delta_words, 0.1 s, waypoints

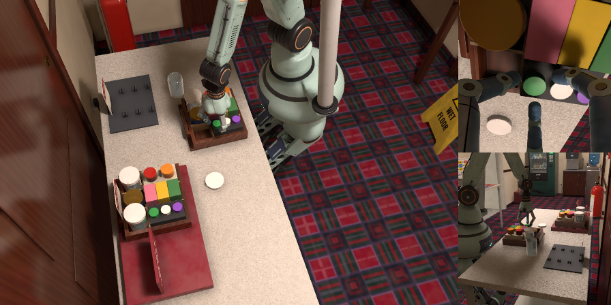R -48 1176 910, -1 100 0, 100 1 -6, 45, tips 0 -28 146, 28 16 146, -28 16 146. Base. Camera 1260, 0 83 55, 100 0 0

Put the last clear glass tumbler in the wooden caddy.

R left 13 up 34 away 17 tipaway 0 close 4t500500500i497498500m503498500 B500500500
